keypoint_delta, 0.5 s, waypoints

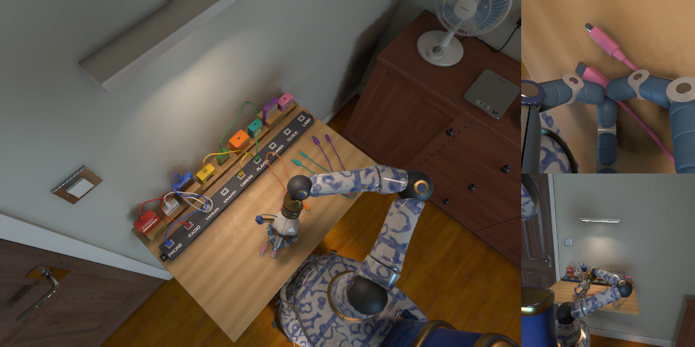R 59 1046 176, -23 82 -53, 33 58 75, 5, tips 0 -12 133, 12 1 134, -7 2 134. Base. Camera 1052, 0 92 39, 100 0 0

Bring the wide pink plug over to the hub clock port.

R500490500503502502500497495t500506496i490500494m508497493 B500500500
